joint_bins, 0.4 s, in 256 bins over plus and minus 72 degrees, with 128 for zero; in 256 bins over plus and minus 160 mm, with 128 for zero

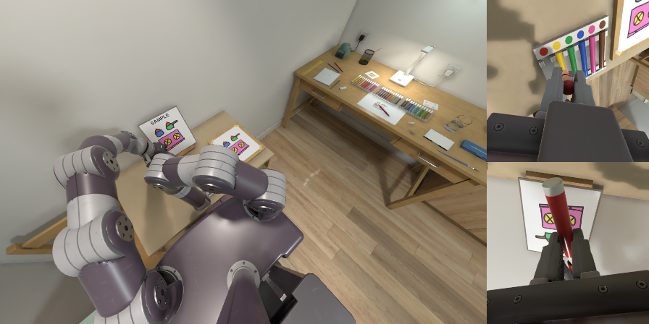R joints -40 53 48 94 46 -82 -9, 457 -61 117, 94 -13 -31, 3 95 -32, 16. L joints -15 56 16 62 -145 -57 149, 509 -47 171, -21 -45 -87, -35 -79 49, 16. Torso joints 782. Base. Camera -7 -43 860, 36 -32 -88, -66 -75 0

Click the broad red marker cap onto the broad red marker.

128 128 128 128 128 128 128 1 127 127 129 130 129 130 127 0 128 128 128 128
